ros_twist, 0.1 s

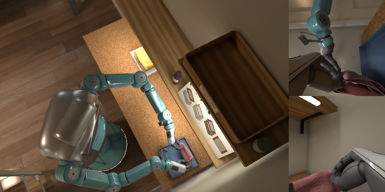R 701 -65 135, 62 44 -65, 77 -50 40, 0, tips 16 42 122, 20 56 125, 4 57 124. L 635 23 134, 77 -30 -57, 9 92 -37, 0, tips 12 -40 125, 20 -50 126, 4 -51 126. Base. Camera 449 -173 1698, -6 30 -95, 98 18 -1

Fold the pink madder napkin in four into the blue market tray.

right_twist: {linear: {x: -0.033, y: -0.026, z: 0.009}, angular: {x: 0.02, y: -0.03, z: 0.00}}
right_gripper: {position: 0.000}
right_thumb: {thumb_x: 0.000, thumb_y: 0.000, thumb_z: 0.000}
right_index: {index_x: 0.000, index_y: 0.000, index_z: 0.000}
right_middle: {middle_x: 0.000, middle_y: 0.000, middle_z: 0.000}
left_twist: {linear: {x: -0.040, y: -0.024, z: 0.008}, angular: {x: 0.04, y: 0.02, z: -0.04}}
left_gripper: {position: 0.000}
left_thumb: {thumb_x: 0.000, thumb_y: 0.000, thumb_z: 0.000}
left_index: {index_x: 0.000, index_y: 0.000, index_z: 0.000}
left_middle: {middle_x: 0.000, middle_y: 0.000, middle_z: 0.000}
cmd_vel: {linear: {x: 0.000, y: 0.000}, angular: {z: 0.00}}
